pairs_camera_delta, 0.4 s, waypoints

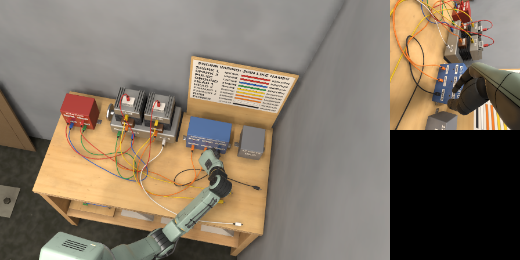R 96 135 1707, 43 -7 90, -72 -63 29, 9, tips 19 37 149, 21 76 150, 8 53 90, -13 48 79. Base. Camera 1746, 6 -44 -90

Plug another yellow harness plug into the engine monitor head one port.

position x=+34 y=+51 z=-4 rotation rx=-0.3 ry=+10.4 rz=+25.9 grip=+1 thumb thumb_x=+0 thumb_y=+0 thumb_z=+0 index index_x=+0 index_y=+0 index_z=+0 middle middle_x=+0 middle_y=+0 middle_z=+0 ring ring_x=+0 ring_y=+0 ring_z=+0 | base forward=+0 left=+0 turn_left=+0.0
